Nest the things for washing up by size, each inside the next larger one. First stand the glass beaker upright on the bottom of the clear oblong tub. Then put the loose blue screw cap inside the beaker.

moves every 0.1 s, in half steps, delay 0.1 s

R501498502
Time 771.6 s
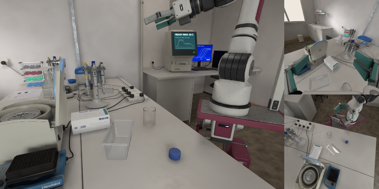C517 R509477405412531535535495593120e623425439

R493510509500496496500
R482530517499488487496
R472548531498480478500
R465562542498476473500
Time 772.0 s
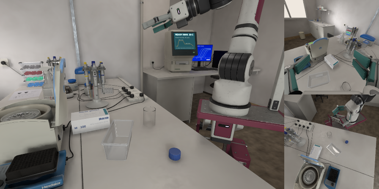C517 R504485410413542526525492597116e624426441

R462572553496476474500
R464576561497476476497
R467580566497478476500
R473580565498480478500
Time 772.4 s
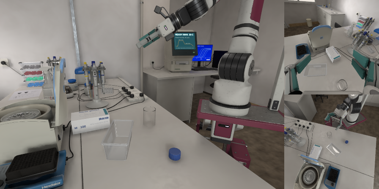C517 R497500421418555512508491599113e620425441

R482576560499484482500
R492568549499486487500
R497562541499488487497
R500560539499490487500
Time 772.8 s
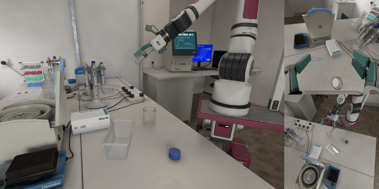C517 R494516432424565503496491600110e611424440

R505564539499490487500
R508568537499490487500
R512580539499488487500
R519592540500486484497
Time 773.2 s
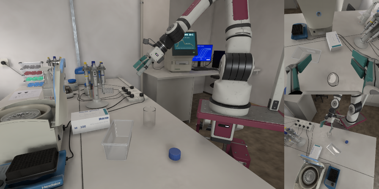C517 R495531440430572496486493599110e602428456

R529598536500486481500
R536598532499486479500
R540594525500484481500
R544590518499484482500
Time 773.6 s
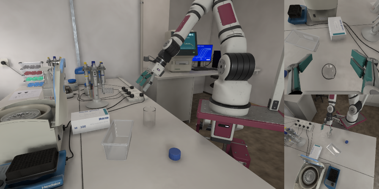C517 R502553447441580488474496596107e593438472

R544578511499486482500
R537560508501490486497e472524524
R528540504501492490500e480518517
R519524500500496493500e487510510
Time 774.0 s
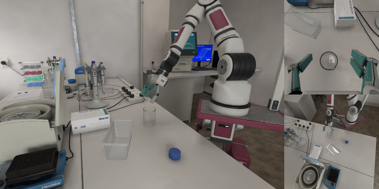C517 R510568449451585482465499594104e588444480

R512510500500498496500e491502501
R504502500e496500498
Re498498497
hold
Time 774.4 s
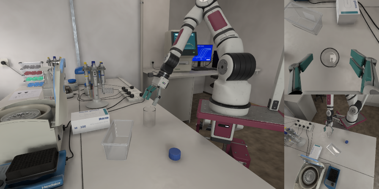C517 R511569449453586482464500593104e587445480

hold
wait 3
R503496501
R503494501
hold
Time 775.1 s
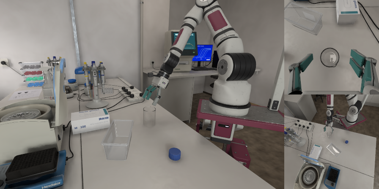C517 R511569449453586482464500593104e587444479

hold
R498524497500500500496
R495550491502500499492e478566564
R494558490e479584578
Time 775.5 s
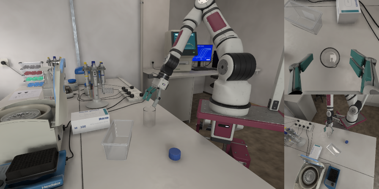C517 R510576448453587482464500593096e584451486

R497554490500498500494e484586570
R499548494e491580559
R500542496500500500495e496576549
R500534500e498560536
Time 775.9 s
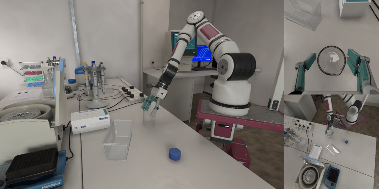C517 R510586447453586481464500593085e582469499

R500524500e497542523
R502512499
R502502499
hold
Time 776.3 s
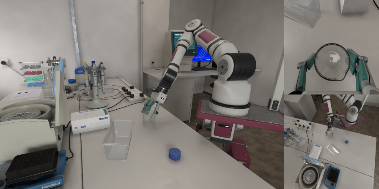C517 R510590447453586482464500593085e582475503

R501498502500500500460
R501498502500500500460
R500496500500500500460
R502496499500500500465
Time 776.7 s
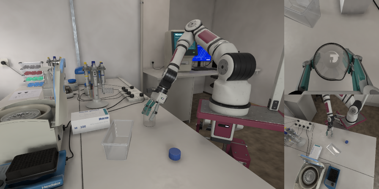C517 R509590447453587482464500593069e582475502

R500492500500500500490
R500472500500500500490
R499444498500500500490
R491418489
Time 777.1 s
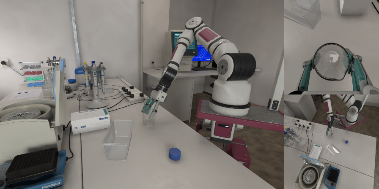C517 R509584447453587482464500593069e582467498

R481406476500502500500
R467414452500510500500
R456434433500518500500
R446458418501522502500e436486459
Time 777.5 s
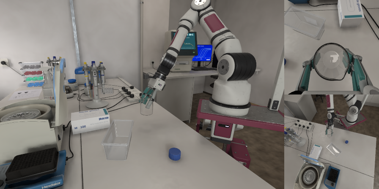C517 R502567437453587486471500596069e578447480

R445480412501522502500e414516477
R442492407500522500500e398530477
R440498408500522500500e391534465
R439500410501522502500e394532451
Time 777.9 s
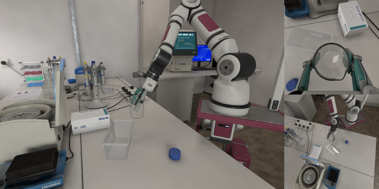C517 R488565414451587495490499599069e557451473

R442500411499522503500e402530442
R449500423498518501500
R458498434500514500500
R470498453501512502500
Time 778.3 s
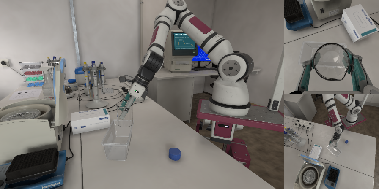C517 R478565399450587501502500600069e539457461

R483498471501508502500
R492496486
hold
hold
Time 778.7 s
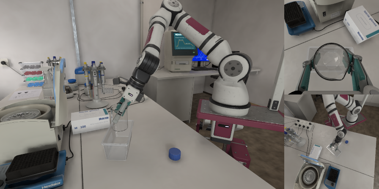C517 R476565395450586503505499600069e535459457

hold
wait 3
R502494503
hold
R503496501
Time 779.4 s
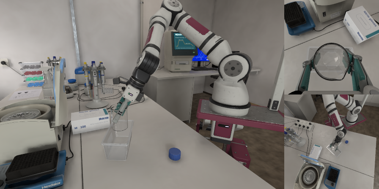C517 R476565395450586503505499600069e535459457

hold
R502500499
R500522500
R500546500498500501500
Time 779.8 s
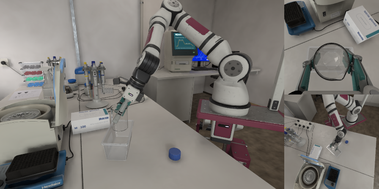C517 R476567395450587503505499600069e533460457

R500562500
R500564500
R502558499
R504546502
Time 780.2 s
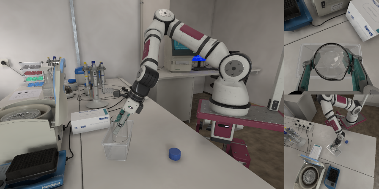C517 R475581395450586503506500600069e526472458

R503534501
R503524501
R503516501
R503512501
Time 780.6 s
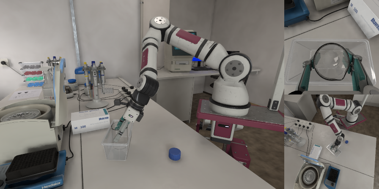C517 R475588395450586503505500600069e522478459

hold
R503502501500502500517
hold
hold
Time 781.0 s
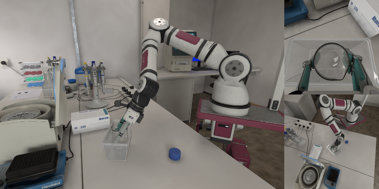C517 R475589395450586503506500600086e522479459

hold
hold
hold
R504468500
R507438500
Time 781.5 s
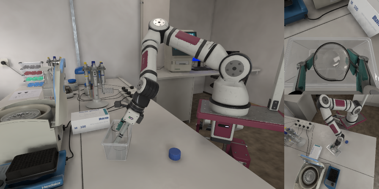C517 R475587395450586503506500600086e523477459

R513414499
R523410496500502500500
R548436487500512500500
R575472481500526500497
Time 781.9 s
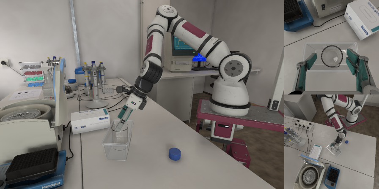C517 R481571394450586505510500600086e531463457

R591498473500532500500
R597508472500534500495e472498438
R599512471501534497500
R599514471502532499500
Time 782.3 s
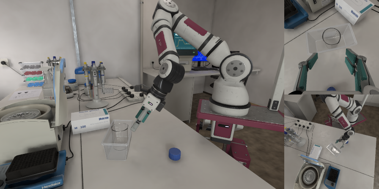C517 R502572388453587516534501594081e527461444

R600514468502534499500
R596516466500534500497
R592518463500534500500
R590520467502534499500
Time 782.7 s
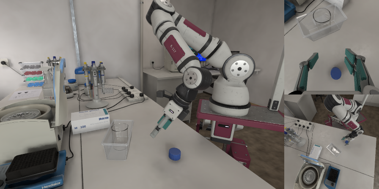C517 R522576381458586527556501583078e518467425

R572526476501526497500
R555534486499516498500
R534534498500508500500
R522528506
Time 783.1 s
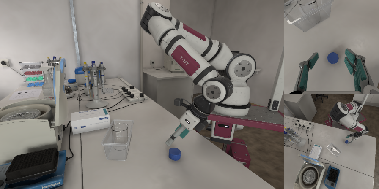C517 R534583378462586533567501574078e513475410

R510514506
hold
hold
R500514500499502498492
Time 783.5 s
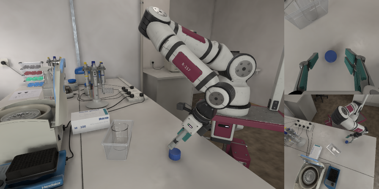C517 R536585378463587533567500574078e513478409

R501532497499502498487
R501536497
R502532499500500500497
R501526502
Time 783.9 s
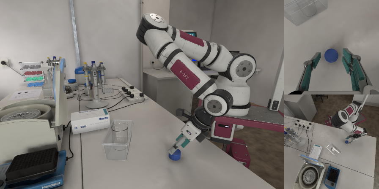C517 R535593378464587534568500574062e510485406

R503520501
R502510499
hold
hold
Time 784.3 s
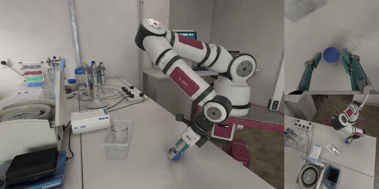C517 R535596377464587534568500574062e509488405

R501496502500500500460
R501496502500500500460
R501498502500500500460
R501498502500500500490
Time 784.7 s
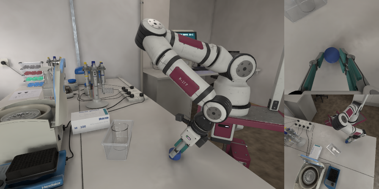C517 R535596378464587534568500574045e509488405

R501494502500500500490
R500472500500500500490
R499444498
R494416494
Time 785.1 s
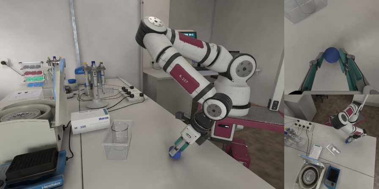C517 R535590377464587534568500574045e511482407

R492400491
R494392494
R498390501
R494392510
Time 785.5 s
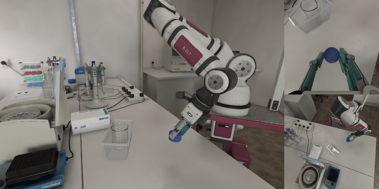C517 R534568376464587533567500574045e521462417

R483402519499500498500e557434580
R453428526492500491500e540472614
R421456531485502483500e525508636
R401480533482502481500e513536632
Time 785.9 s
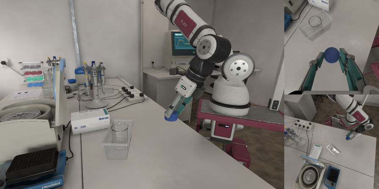C517 R524552381470591528568499574045e530455440

R399494534482500481500e506550611
R399498534483500482500e500556591
R398500535481500483500e497558576
R399500534481500483500e494558560
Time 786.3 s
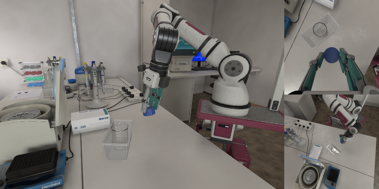C517 R502551388485598515568499574045e531467461

R399502534483500482500e487562545
R404514530483500482500e479570531
R412528529483500482500
R438548521488500488500e478552506
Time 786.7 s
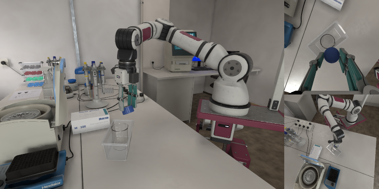C517 R481555395499600502568499574045e527481468

R465560512e486520492
R488552503e491504489
R498538501
R503518501
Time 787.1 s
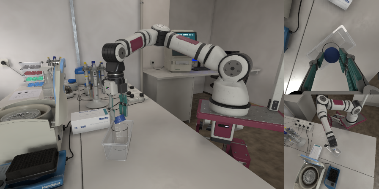C517 R476566396501600500568499574045e524485467

hold
hold
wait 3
R503496498
hold
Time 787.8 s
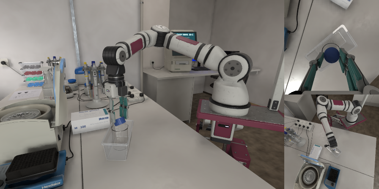C517 R476567396501600500568499574045e524485467

hold
hold
R500512500
R500526500
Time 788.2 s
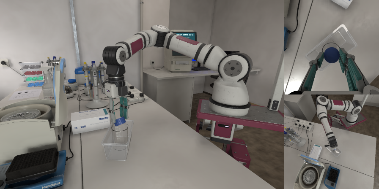C517 R476568396501600500568499574045e523486467

R502526499e495508499
R503518501e497498495
Re500494496
R502500499500500500514
